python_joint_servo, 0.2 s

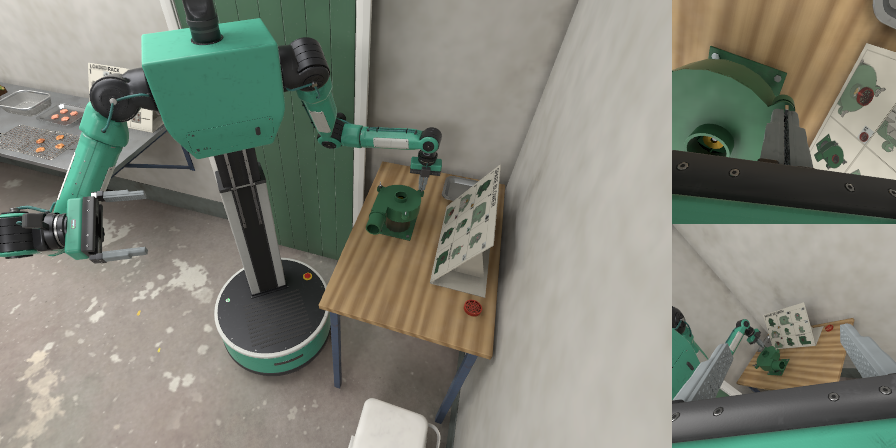R joints 18 37 7 118 -62 79 -19, 480 -226 615, 9 99 -11, 91 -13 -40, 110. L joints -27 15 59 102 31 -99 100, 139 658 171, 1 -1 -100, 50 87 0, 2. Torso joints 888. Base. Camera 1116 -29 1151, -66 22 -72, 34 94 -2
right.servo_j([0.322, 0.652, 0.118, 2.059, -1.086, 1.386, -0.340])
right.gripper.move(0.110)
left.servo_j([-0.465, 0.261, 1.035, 1.780, 0.545, -1.720, 1.747])
left.gripper.move(0.002)
torso.move(0.888)
base.move(0.000, 0.000, 0.000)

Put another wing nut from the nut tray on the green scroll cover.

right.servo_j([0.323, 0.651, 0.116, 2.059, -1.087, 1.385, -0.340])
left.servo_j([-0.462, 0.258, 1.029, 1.769, 0.540, -1.708, 1.744])
left.gripper.move(0.000)
